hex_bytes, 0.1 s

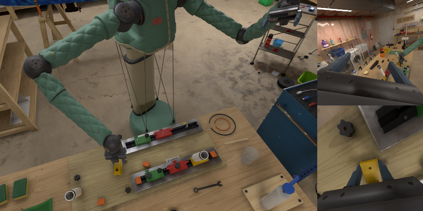R -242 1099 505, 0 100 0, 100 0 6, 46. L 512 442 823, -53 7 -84, -75 42 51, 110. Base. Camera 1124, -1 76 64, 100 1 0

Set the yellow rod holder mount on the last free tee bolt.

801805757800800800AD4800800800800800800000800800800
